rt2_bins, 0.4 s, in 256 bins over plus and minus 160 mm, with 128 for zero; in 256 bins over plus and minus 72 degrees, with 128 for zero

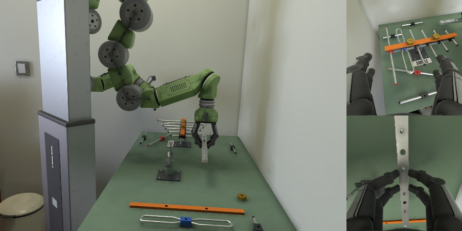R 277 -395 108, 1 0 -100, 63 -77 1, 14, tips 18 -16 146, 18 14 146, -18 14 146, -18 -15 146. L 445 56 191, 37 -69 -62, -89 -46 -2, 126, tips 18 74 147, 18 -74 147, -18 -74 147, -18 74 147. Base. Camera -579 -1067 444, 69 69 -20, 71 -70 4

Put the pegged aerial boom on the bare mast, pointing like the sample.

0 58 148 153 128 128 130 254 128 128 128 128 128 128 128 128 128 128 128 128 128 128 128 128 128 128 0 128 128 128 128 128 128 128 128 128 128 128 128 128 128 128
